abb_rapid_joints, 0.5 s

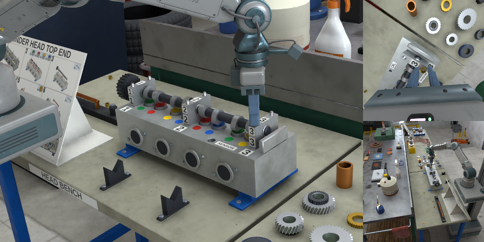R joints 83 60 45 68 -41 68 -166, 378 -560 190, 0 0 -100, -78 -62 0, 23. Torso joints 601. Base. Camera -470 -1262 712, 61 67 -43, 71 -70 -9
MoveAbsJ [82.8,59.6,44.6,68.1,-40.7,67.6,-166.5], vmax, fine, tool0;
g_MoveTo 23.1;
Set_torso [601.2];
Set_base [0.0,0.0,0.0];

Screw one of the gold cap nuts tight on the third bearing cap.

MoveAbsJ [81.8,58.8,42.1,68.0,-38.4,66.7,-155.7], vmax, fine, tool0;
g_MoveTo 8.1;
